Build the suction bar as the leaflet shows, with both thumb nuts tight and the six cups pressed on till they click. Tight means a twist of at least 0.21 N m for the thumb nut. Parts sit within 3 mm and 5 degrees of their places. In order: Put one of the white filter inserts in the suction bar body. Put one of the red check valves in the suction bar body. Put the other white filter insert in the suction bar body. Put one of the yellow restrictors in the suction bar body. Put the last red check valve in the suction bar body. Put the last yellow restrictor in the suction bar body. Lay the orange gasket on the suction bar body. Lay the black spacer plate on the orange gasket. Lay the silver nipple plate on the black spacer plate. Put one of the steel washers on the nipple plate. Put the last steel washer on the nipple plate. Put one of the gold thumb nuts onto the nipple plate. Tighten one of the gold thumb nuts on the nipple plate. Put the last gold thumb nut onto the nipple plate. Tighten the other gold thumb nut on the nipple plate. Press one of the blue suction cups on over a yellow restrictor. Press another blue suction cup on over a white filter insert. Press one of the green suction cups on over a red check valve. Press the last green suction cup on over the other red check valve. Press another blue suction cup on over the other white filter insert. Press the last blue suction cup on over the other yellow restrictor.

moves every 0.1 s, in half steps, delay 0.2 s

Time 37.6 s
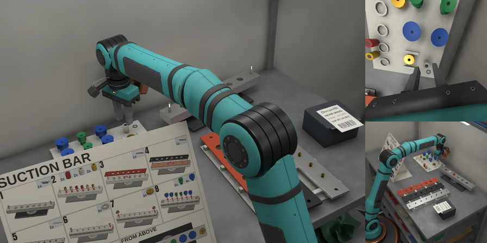C536 R449699530500600500421500561031

hold
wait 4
R499518498
R499534498
R499536498500502500500
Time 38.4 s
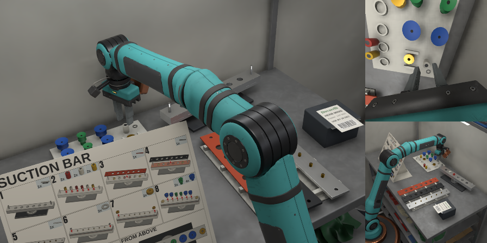C536 R449699530500600500421500561031

hold
hold
R502498499
hold
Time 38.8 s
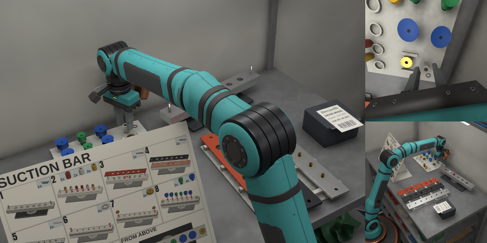C536 R449704530500600500421500562031

hold
R500498497500500500469
hold
hold
hold
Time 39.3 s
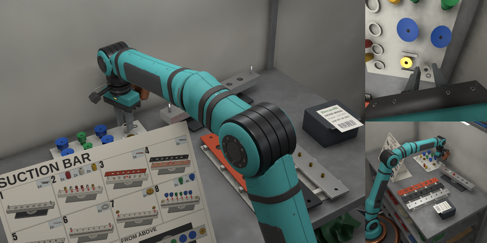C536 R449705530500600500421500562019

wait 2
R502466499
R506434501
R521402507
R544394514
